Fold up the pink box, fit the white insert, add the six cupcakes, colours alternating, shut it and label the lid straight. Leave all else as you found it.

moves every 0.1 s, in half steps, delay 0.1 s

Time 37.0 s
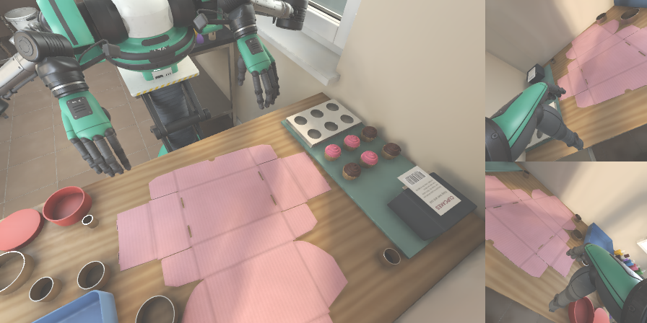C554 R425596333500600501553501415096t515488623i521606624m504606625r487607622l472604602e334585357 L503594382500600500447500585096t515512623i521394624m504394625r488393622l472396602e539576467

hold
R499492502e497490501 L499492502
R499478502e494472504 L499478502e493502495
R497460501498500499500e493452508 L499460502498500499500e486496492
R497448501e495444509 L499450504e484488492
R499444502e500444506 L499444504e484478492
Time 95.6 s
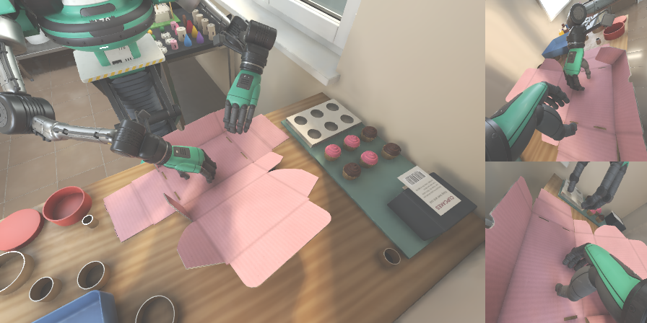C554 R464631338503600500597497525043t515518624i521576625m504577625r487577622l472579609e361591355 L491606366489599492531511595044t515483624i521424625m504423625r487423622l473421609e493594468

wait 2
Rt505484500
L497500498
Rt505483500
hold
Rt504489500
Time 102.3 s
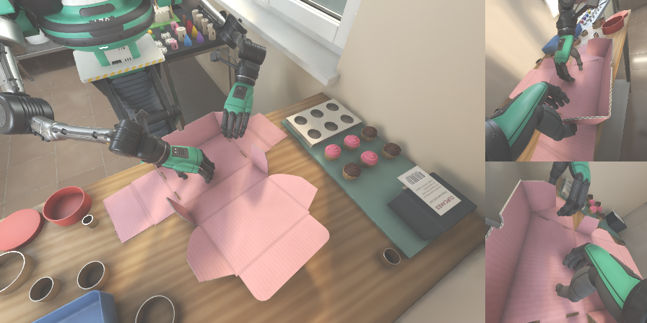C554 R463631338502600500597498524042t514519624i521575625m504577625r487577622l472579609e361592355 L485621373487599489526514596045t514484624i521424626m504423625r487423622l473421609e486598482

Rt500508500 L446500470500534488500
Rt500507500 L445508484495538492500t502497500
Rt500506500 L444516493496538495500
Rt500505500 L442526500498534496500
Rt500504500i500499500 L441534509498530499500
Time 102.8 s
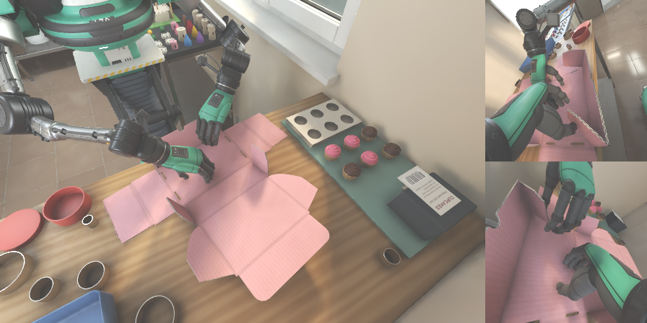C554 R463631338502600500597498524041t514521624i521577625m504577625r487577622l472579609e361592355 L470622368494599492556510583043t515482624i521424626m504423625r487423622l473421609e488598471

Rt500503500 L459528511500520500500
Rt501502500 L484514504t501499500
hold
Rt501501500
Rt501501501
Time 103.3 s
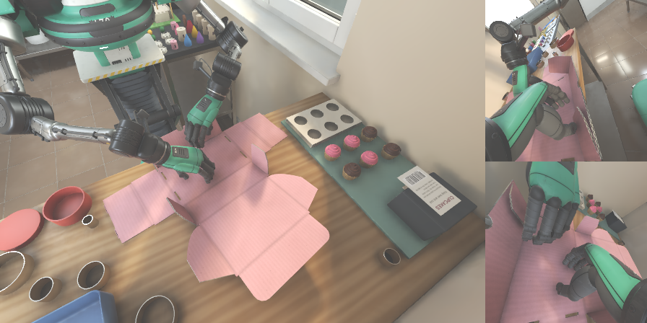C554 R463631338502600500597498525041t514520624i521576625m504577625r487577622l472579609e361592355 L463626370494600492565510575043t514482624i521424626m504423625r487423622l473421609e487599471

Rt501500501 L522492494501488503500t503500500
L550474490502474504500
Rt501499501 L569462489501464505500
L571460490501462505500
Rt501499501 L564460498503464506500t499501500
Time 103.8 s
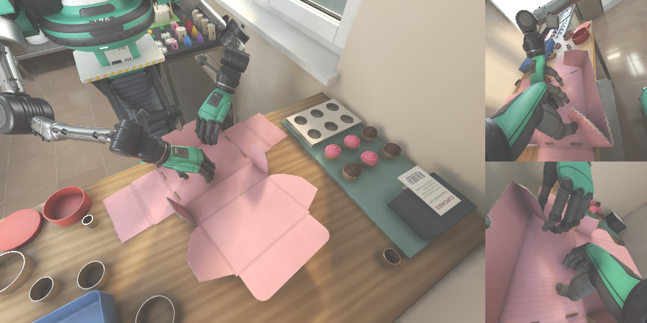C554 R464631338502600500597498525042t514520624i521576625m504577625r487577622l472579609e361592355 L473620369493599492550511586043t517482624i521424626m504423625r487423622l473421609e488598472

Rt502498501 L557456506503466506500
L543442509503472506500
L530426508502480504500t499500500
Rt502497500 L518440506501488503500
L507474500
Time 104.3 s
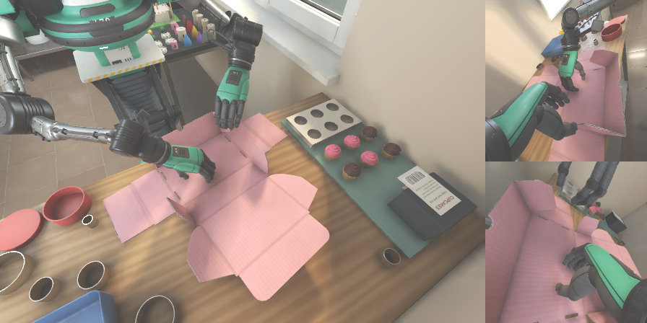C554 R464631338502600500597498525042t515519624i521576625m504577625r487577622l472579609e361591355 L484605371490599492526511596044t515483624i521424626m504423625r487423622l473421609e492594474

Rt502497501
Rt502496501 L502502497
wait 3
L502502497
Rt503496501
hold
hold
L523504476500516493500e505498468
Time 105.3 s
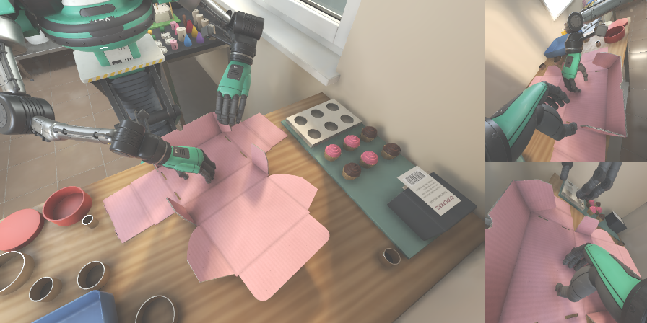C554 R464631338503600500597497525043t515519624i521576625m504577625r487577622l472579609e361592355 L485604371489599492525511596044t515482624i521424626m504423625r487423622l473421609e493593474

L543506455499534486500e513490438
Rt503495501 L551508444498542483500e516484426
L551508444498540483500
Rt503495502 L549508448498540483500
L547506451498538483500
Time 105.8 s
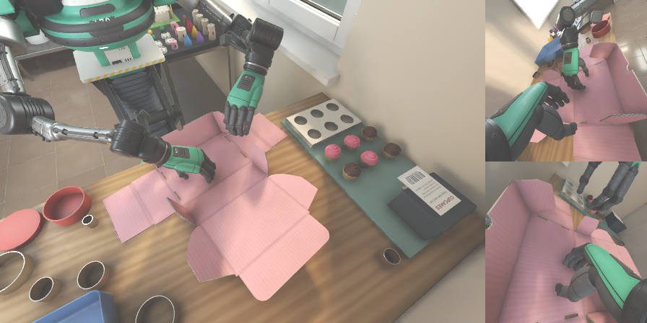C554 R464631338503600500597497525043t515518624i521576625m504577625r487577622l472579609e361591355 L495605361499600493551507586044t515482624i521424626m504423625r487423622l473421609e496590460

L543510455498536483500
L536514463497532485500
L519510479499520490500
Rt503494500 L508504491
hold
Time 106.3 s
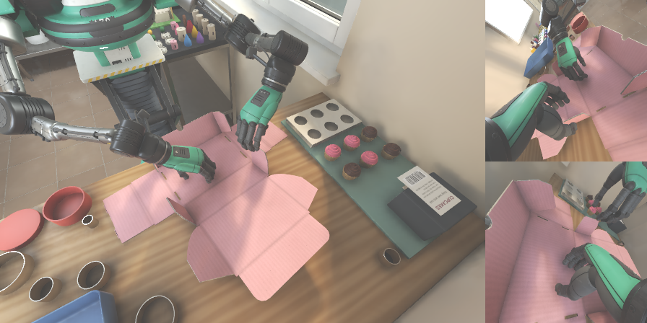C554 R464631338503600500597498525043t515518625i521576625m504577625r487577622l472579609e361591355 L505607352509599490574500568044t515482624i521424626m504423625r487423622l473421609e497584445

hold
L504522498t500497500i500503500m500502500r500503500l500502500
Rt503494501 L504544498t500495500i500505500m500504500r500506500l500505500
L502556497i500505500m500504500
L501550498t500496500i500506500m500504500r500506500l500505500
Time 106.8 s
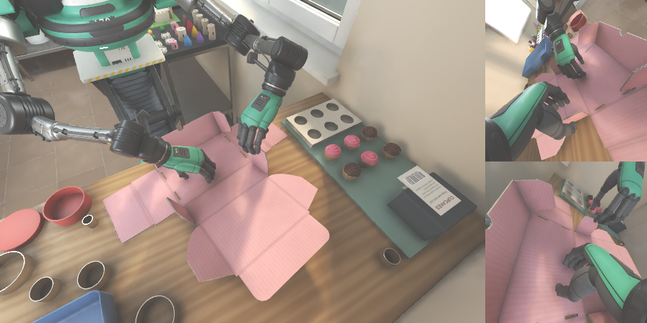C554 R464631338503600500597497525043t515518624i521576625m504577625r487577622l472579609e361591355 L505611351510599490574499567039t515480624i521426626m504425625r487426622l473423609e496585446

L501532498t500496500i500506500m500504500r500506500l500505500
Lt500496500i500506500m500504500r500506500l500505500
Lt500496500i500506500m500504500r500506500l500505500
Lt500496500i500506500m500504500r500506500l500505500
Lt500496500i500506500m500504500r500506500l500505500
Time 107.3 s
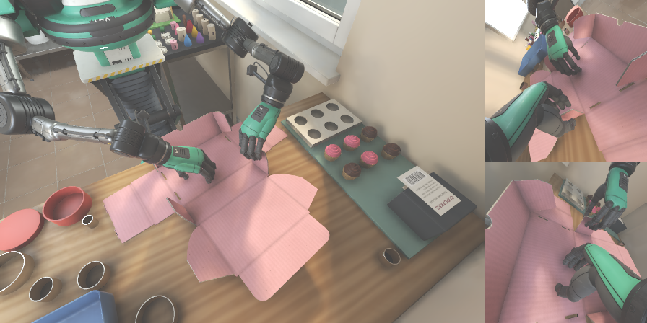C554 R464631338503600500597497525044t515518624i521576625m504577625r487577622l472579609e361591355 L505618351510599490574499568025t515474624i521436626m504432625r487435622l473431609e495587447

Lt500495500i500506500m500504500r500506500l500505500
Lt500495500i500506500m500504501r500506499l500505500
Lt499495500i500506500m500504501r500506499l500505500
Lt499495500i500507500m500505500r500506500l500505500
Lt500495500m500506500l500505500
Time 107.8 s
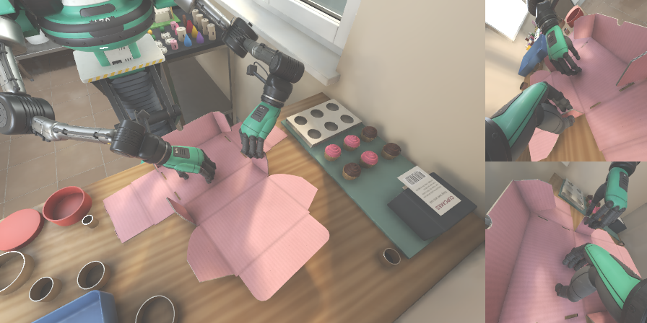C554 R464631338503600500597497525044t515518624i521576625m504577625r487577622l472579609e361591355 L505618351510599490574499568011t515467625i521445626m504438626r487445621l473440609e495587447

Lt500495500m500506500l500505500
Lt500500499m500506500r500500499l500504500
Lt500498499i500502499r500502499l500503500
Lt502483494i499510496m500503497r501503499l500505500
Lt504468487i498516493m500506496r501504499
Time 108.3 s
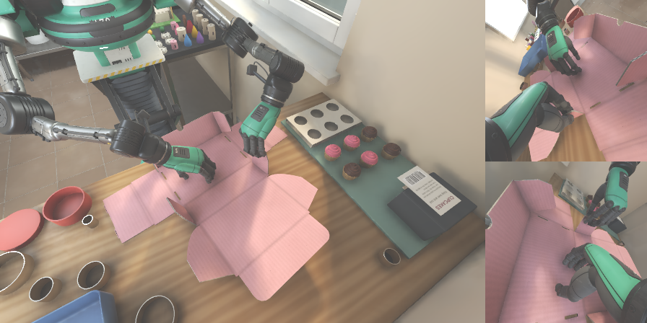C554 R464631338503600500597497525044t515518624i521576625m504577625r487577622l472579609e361591355 L505618351510599490574499568002t515465625i521449626m504447626r487447622l472447609e495587447

Lt506460478i497522489m501508495r501506497
Ll501503499
Lr501507497l502503499
R501502498500500500500t502493502 L501502498500500500500t505462479i497523488l502503499
hold
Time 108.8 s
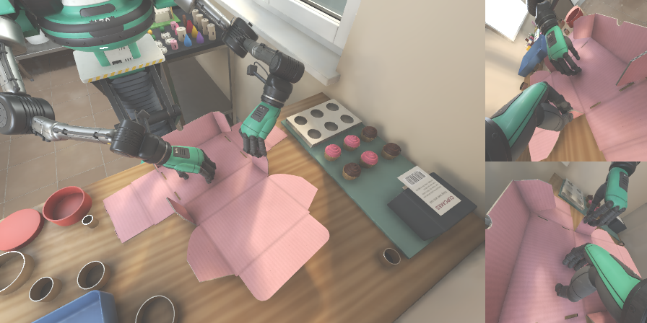C554 R464631338503600500597497525044t515518624i521576625m504577625r487577622l472579609e361591355 L505618351510599490574499567000t515461624i522450625m505448624r487448622l471450610e495587447

R501502498t502494501 Ll503503499
Rt501499500
Rt500500499
R500500500500500500500t500501499
Rt500502499
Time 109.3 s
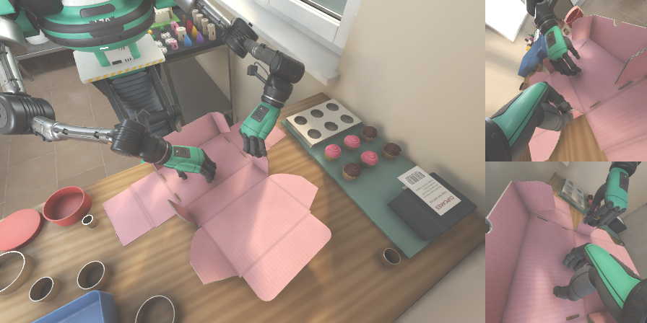C554 R464631338502600500597498525049t516513625i521576625m504577625r487577622l472579609e362591355 L505618351510599490574499567000t515462624i521450625m505449624r488448622l472451610e495587447

Rt500502500
Rt499503500
Rt499500500i500503500m500502500r500502500l500502500 L499500502
Rt499500500 L493500508
Ri500502500 L488500516
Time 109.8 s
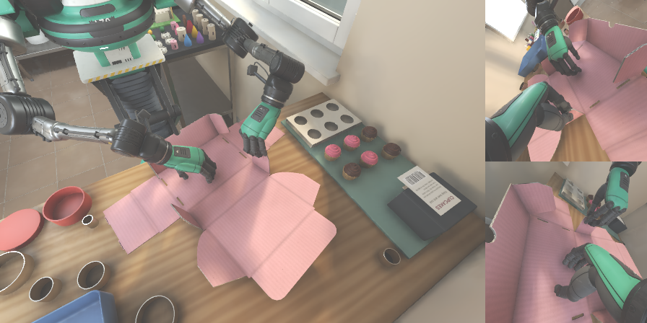C554 R464631338502600500597498525046t516516625i521577625m504577625r487578622l472580609e362591355 L505618351510599490574499567000t515461624i521450626m505449624r488449622l472451609e495587447

L483502520501500503500
L482504522504500505500
L483508520509500508500i497525487m499506497r500503498
L485512521513500510500
L484516519513500510500m500504498r500501500l499500500
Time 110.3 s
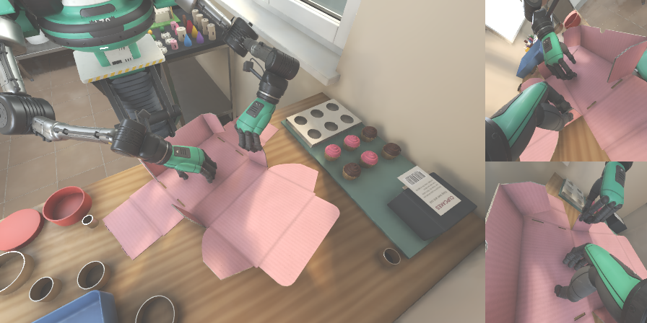C554 R464631338502600500597498525049t515515625i521579625m504578625r487579622l472581609e362591355 L501618356507599492574500567000t515461624i521449626m505450623r488451620l474453609e495589451

R500496500 L484522519513500510500
R496474500504502498500 L485530521507500504500
R492448498 L486532520499500497500
R494426499 L489530514t505462479i497524488m500507497r501504498
R501416498
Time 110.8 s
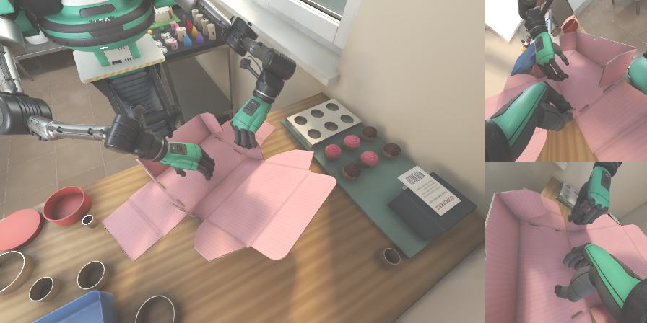C554 R463625338504600501597496524049t515515625i521579625m504578625r487579622l472581609e360590354 L497620360504600496574500567000t516461624i521449626m504449623r487450621l473452609e495590454

R502420497 L504522500503500502500
R498434496499496502500 L504522500
R469456498499484502500
R436476499501472503500
R409488500501462505500
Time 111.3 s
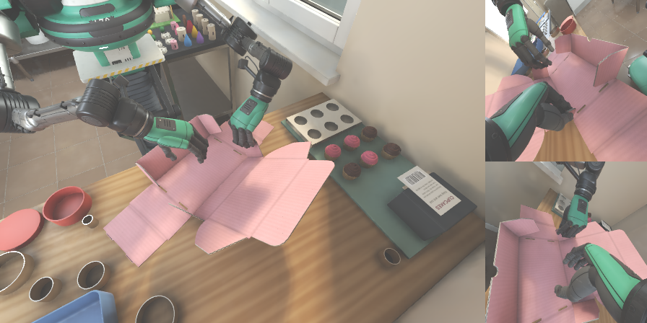C554 R460607338503600500596497529049t515515625i521579625m504578625r487579622l472581609e360585350 L497620361504600495574500567000t516461624i521449626m504450623r488451620l473452609e495590456

R401492499500456504500
R419498499500462504500
R445504498500472504500
R475506499502484504500
hold
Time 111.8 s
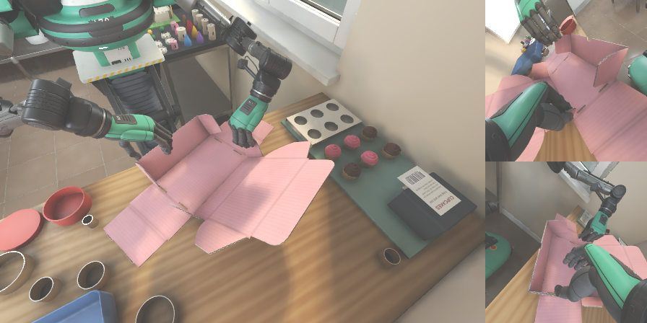C554 R439604339501600499582499557049t515515625i521579625m504578625r487579622l472581609e347585347 L497620361504600495574500567000t516461624i521449626m504450623r488451620l473452609e495590456

R501502498
hold
R504504493499498502500t500504500i500497500m500498500r500497500l500498500
R506510474499486502500t500506500i500495500m500495500r500495500l500496500
R510516452502474501500i500495500r500495500l500496500
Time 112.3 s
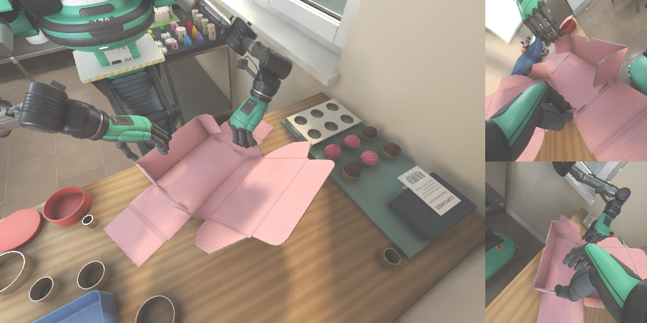C554 R438605338500600500579500561045t515517625i521577625m504577625r487578622l472580609e347585347 L497620361504600495574500567000t516461624i521449626m504450623r488451620l473452609e495590456

R509516445502470501500t500505500i500495500m500495500r500495500l500496500
R508518451500472500500t500505500i500495500m500496500r500495500l500496500
R506530466499482502500t500505500i500495500m500496500r500495500l500496500
R506544482499490502500t500505500i500495500m500496500r500495500l500495500
R504554493500496500500t500505499i500495500m500496500r500495500l500495500
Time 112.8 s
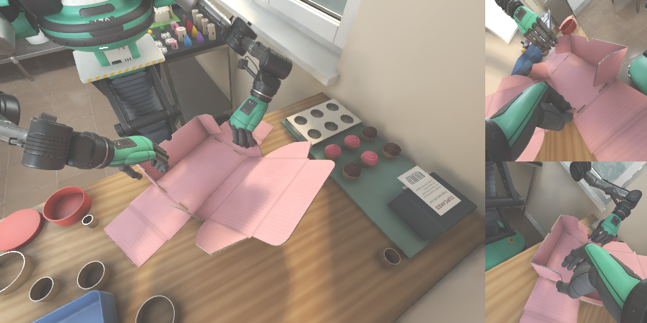C554 R439611327500600500565500576030t515525625i521569625m504570625r487569622l472573609e356580345 L497620361504600495574500567000t516461624i521449626m504450623r488451620l473452609e495590456

R502556497t499505499i500495500m500496500r500495500l500495500
R502538497t499505500i500495500m500496500r500495500l500495500
R504514498i500495500m500496500r500495500l500494500
Rt500503500i500495500m500496500r500495500l500494500
R503502499t500504500i500495500m500495500r500495500l500494500
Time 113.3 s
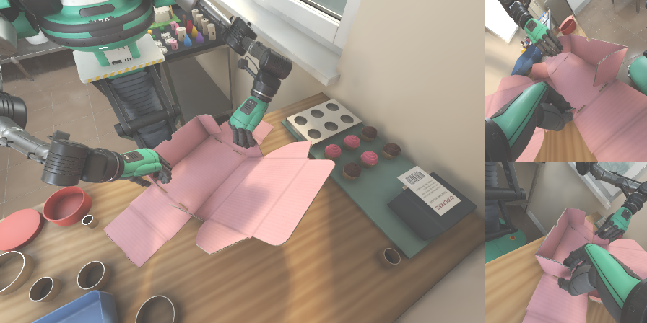C554 R439620327500600500564500577016t515532625i521561626m504563625r487561622l472564609e356583347 L497620361504600495574500567000t516461624i521449626m504450623r488451620l473452609e495590456

Rt500505500i500495500m500495500r500495500l500494500
Ri500494500m500495500r500495500l501494500
Rt500505500i500494500m500495500r500494500l501494500
Rt500505500i500495500m500495500l500495500
Rt500501500i500498499m500495500
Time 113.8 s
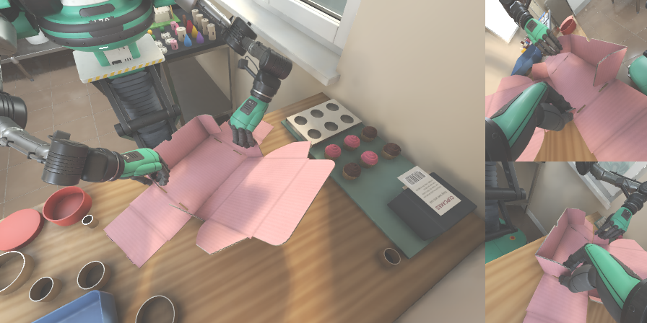C554 R439620327500600500564500577002t515537625i521553626m504556625r487553622l473555610e356583347 L497620361504600495574500567000t516461624i521449626m504450623r488451620l473452609e495590456

Rt500503499i500496499m500499500r500497500l500498500
Rt502517494i499489496m500497498r500495500l500496500
Rt504533484i498483492m500494496
Rt506541477i497477488m501492495r502494497
Rr502493497
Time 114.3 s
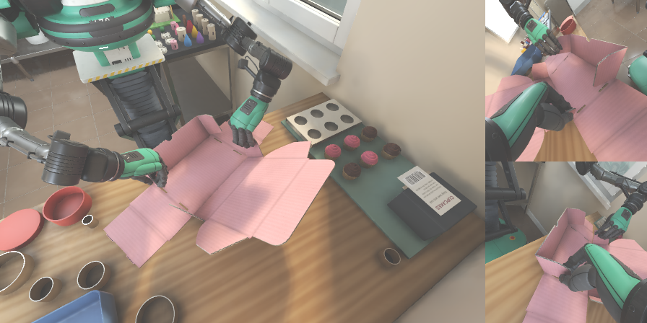C554 R439620327500600500564500577000t515540624i522552626m504552624r487549622l472550610e356583347 L497620361504600495574500567000t516461624i521449626m504450623r488451620l473452609e495590456

Rt505538478i497476488m501491495
Rr501495497
Rr501494497
R505504496 L498522499505494503500
R511508493 L490520501508486507500
